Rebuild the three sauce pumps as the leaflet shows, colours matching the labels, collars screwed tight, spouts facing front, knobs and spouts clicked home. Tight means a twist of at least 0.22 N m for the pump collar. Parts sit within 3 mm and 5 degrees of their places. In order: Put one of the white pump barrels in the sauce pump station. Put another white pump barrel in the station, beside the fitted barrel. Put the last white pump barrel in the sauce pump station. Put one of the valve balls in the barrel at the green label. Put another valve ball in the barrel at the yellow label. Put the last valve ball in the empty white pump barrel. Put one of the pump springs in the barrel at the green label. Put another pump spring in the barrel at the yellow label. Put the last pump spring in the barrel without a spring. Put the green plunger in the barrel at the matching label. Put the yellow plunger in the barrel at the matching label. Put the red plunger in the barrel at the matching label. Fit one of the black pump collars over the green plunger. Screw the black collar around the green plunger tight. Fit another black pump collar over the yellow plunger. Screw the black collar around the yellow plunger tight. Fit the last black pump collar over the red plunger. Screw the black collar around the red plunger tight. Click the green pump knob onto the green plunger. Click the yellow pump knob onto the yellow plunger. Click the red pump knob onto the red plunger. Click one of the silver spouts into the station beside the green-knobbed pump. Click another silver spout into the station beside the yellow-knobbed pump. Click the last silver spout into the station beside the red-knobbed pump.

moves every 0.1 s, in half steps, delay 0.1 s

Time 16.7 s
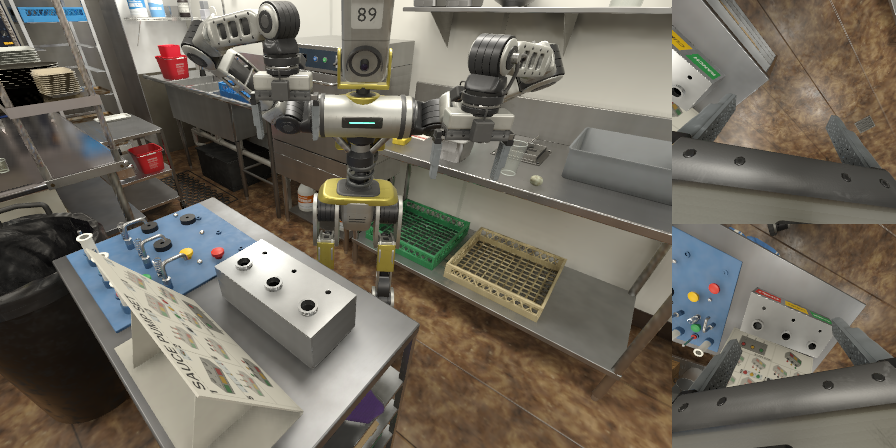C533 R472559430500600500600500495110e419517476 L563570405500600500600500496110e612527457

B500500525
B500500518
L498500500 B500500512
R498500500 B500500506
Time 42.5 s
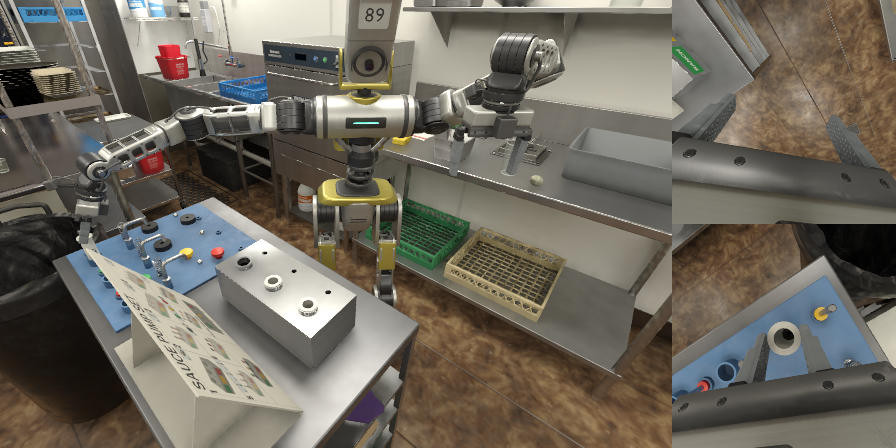C533 R319635441463591480453500588037e389572504 L573570409500600500600500505110e617527465

R504444499
R504422499
R521414492500498500500
R548420486
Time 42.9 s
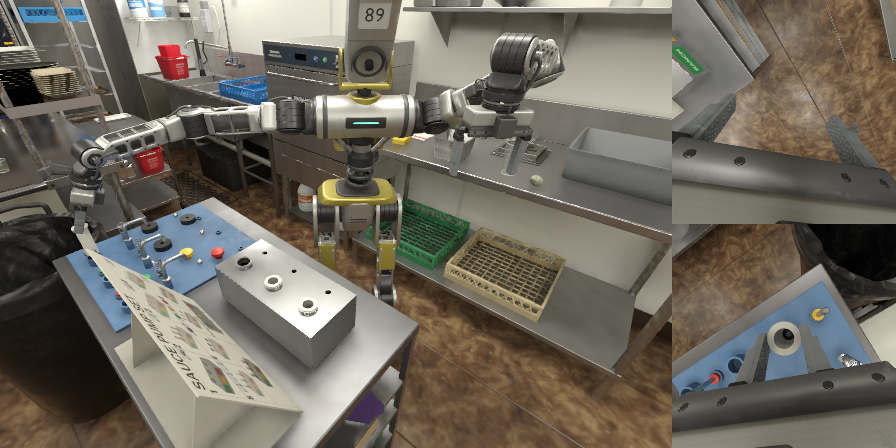C533 R320624441463591480453500588037e389572506 L573570409500600500600500505110e617527465

R572436482500496500500
R589458477500494500500e502514522
R599478473502494500500e503516518
R605490472502494500500e502510512
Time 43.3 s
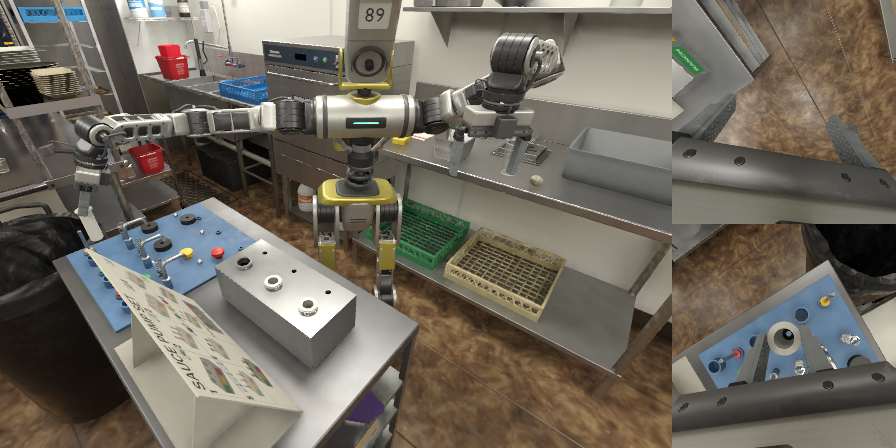C533 R334610437463590479450500587037e389574511 L573570409500600500600500505110e617527465

R605494472500494498500e501506508
R605496472500492498500
R607496472502492498500
R607496472502494498500
